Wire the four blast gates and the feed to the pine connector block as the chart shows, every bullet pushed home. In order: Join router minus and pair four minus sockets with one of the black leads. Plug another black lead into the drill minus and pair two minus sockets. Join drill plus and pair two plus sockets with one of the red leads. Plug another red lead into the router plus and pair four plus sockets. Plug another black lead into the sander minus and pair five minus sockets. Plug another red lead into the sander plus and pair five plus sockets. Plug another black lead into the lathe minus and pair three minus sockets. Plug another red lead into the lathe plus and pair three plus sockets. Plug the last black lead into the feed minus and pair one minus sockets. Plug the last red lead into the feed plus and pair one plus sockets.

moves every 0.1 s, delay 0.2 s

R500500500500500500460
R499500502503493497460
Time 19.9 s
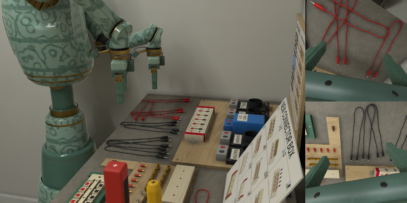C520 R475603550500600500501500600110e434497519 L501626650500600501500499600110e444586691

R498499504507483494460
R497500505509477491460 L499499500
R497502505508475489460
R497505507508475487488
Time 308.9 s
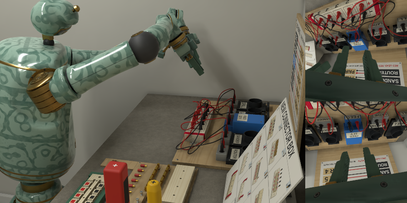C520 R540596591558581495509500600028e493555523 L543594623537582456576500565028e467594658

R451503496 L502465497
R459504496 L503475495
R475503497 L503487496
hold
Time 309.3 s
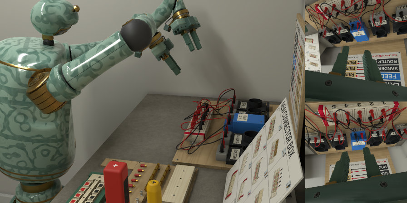C520 R520596590558581495509500600028e489546521 L544580622537582456577500564028e468580654

hold
hold
hold
hold
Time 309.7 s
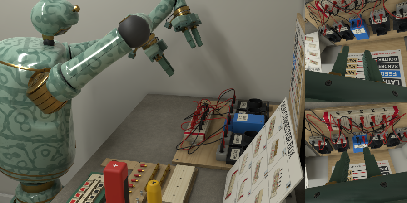C520 R518596590557582494509500600028e488545521 L544579622537582456576500565028e468579654

R498500500
R498500501
hold
R499499500
hold
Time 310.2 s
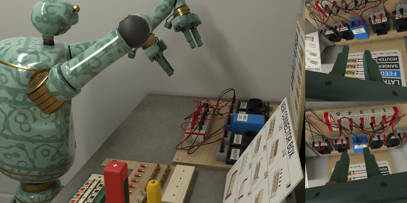C520 R517596590557582494509500600028e488545522 L544579622537582456576500565028e468579654

hold
L499498500
L498492503501499498500
L496482507502499495500e496492511
L492472511504500492500e490488520
L486467514505501490500e486484528
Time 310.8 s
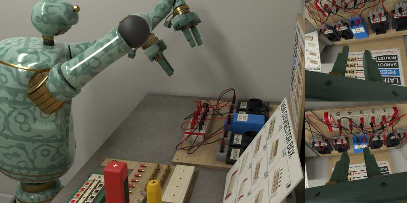C520 R517597590557582494509500600028e488545522 L544575623540581458576496565028e467578656

L481466515506501489500e482479534
L475470516507502490500e475477539
L469479516506502494500e468476541
L464492517505502498500e462476542
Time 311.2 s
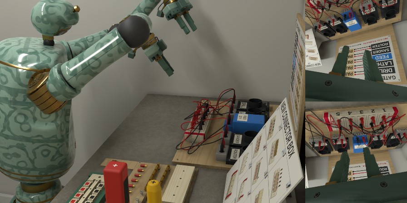C520 R517596590557582494509500600028e488545522 L535561631553577465575477563028e460570670

Re500500500 L461505519503502502500e457480541
L458517521500502505500e453485540
L458526521497500508500e451489536
L459529518494499510500e454491529
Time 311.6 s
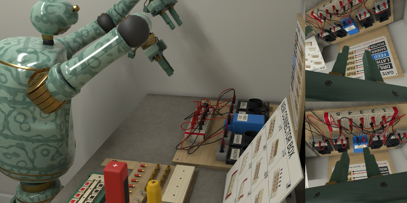C520 R517597590557582494509500600028e488545521 L521563638552579467576475560028e443561688

L460529515492498511500e458496524
L465526511491498511500e467501518
L473521508492498509500e473502513
L482514505494499506500e483502508
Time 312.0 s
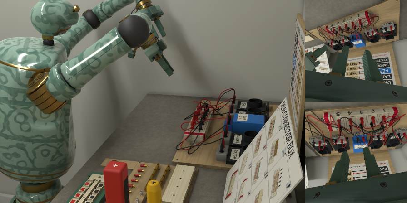C520 R517596590557582494509500600028e488545521 L505575645542582460576492564028e426560700

L490506502e491501504
hold
L499500499500500501500
L500500500
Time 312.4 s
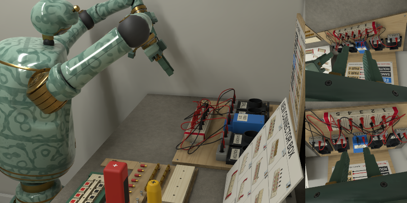C520 R517596590557582494509500600028e488545522 L500579647538582456576499565028e421560703

hold
hold
hold
hold
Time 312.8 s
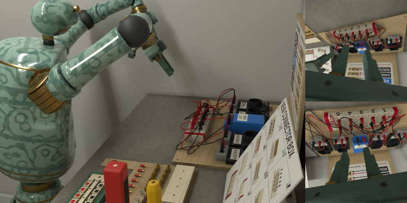C520 R517596590557582494509500600028e488545522 L500579647537582456576500565028e421560703

hold
hold
hold
hold
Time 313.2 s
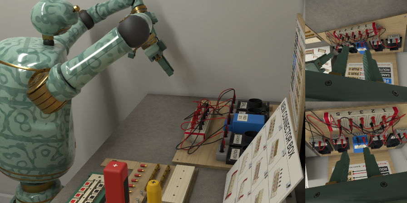C520 R517596590557582494509500600028e488545522 L500579647537582456576500565028e421560703

hold
hold
hold
hold
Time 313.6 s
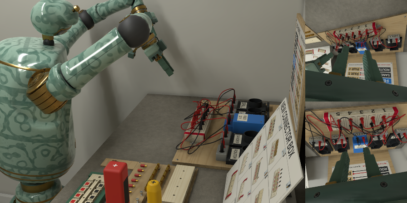C520 R517596590557582494509500600028e488545522 L500579647537582456576500565028e421560703

done
